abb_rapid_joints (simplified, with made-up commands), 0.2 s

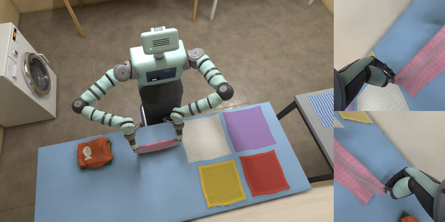R joints 59 75 -58 125 75 -84 93, 468 -243 914, -9 0 -100, 100 0 -9, 0, tips 13 38 102, 16 48 104, 4 45 103. L joints 105 39 -101 112 81 -81 130, 467 24 913, -9 0 -100, -100 0 9, 0, tips 12 -40 102, 18 -46 105, 2 -41 103. Torso joints 238. Base. Camera 832 -131 2147, -42 10 -90, 22 98 0
T_ROB_R: MoveAbsJ [58.7,75.5,-57.9,125.2,75.2,-83.8,93.1], v10, fine, tool0;
T_ROB_R: g_MoveTo 0.0;
T_ROB_R: Set_thumb [12.6,38.1,102.1];
T_ROB_R: Set_index [15.8,48.0,104.2];
T_ROB_R: Set_middle [3.5,44.7,103.5];
T_ROB_L: MoveAbsJ [105.1,39.0,-100.9,112.4,81.2,-80.7,129.8], v10, fine, tool0;
T_ROB_L: g_MoveTo 0.0;
T_ROB_L: Set_thumb [11.8,-40.0,102.2];
T_ROB_L: Set_index [18.0,-45.5,105.0];
T_ROB_L: Set_middle [2.4,-41.1,103.4];
Set_torso [237.7];
Set_base [0.0,0.0,0.0];

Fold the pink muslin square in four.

T_ROB_R: MoveAbsJ [58.5,73.0,-58.6,120.9,74.7,-82.4,90.4], v100, fine, tool0;
T_ROB_R: Set_thumb [16.5,62.2,88.0];
T_ROB_R: Set_index [16.9,29.8,95.7];
T_ROB_R: Set_middle [4.0,38.1,100.0];
T_ROB_L: MoveAbsJ [102.8,38.2,-100.7,108.3,80.5,-78.2,125.9], v100, fine, tool0;
T_ROB_L: Set_thumb [16.5,-64.0,87.5];
T_ROB_L: Set_index [16.1,-24.6,93.9];
T_ROB_L: Set_middle [3.8,-34.7,99.9];
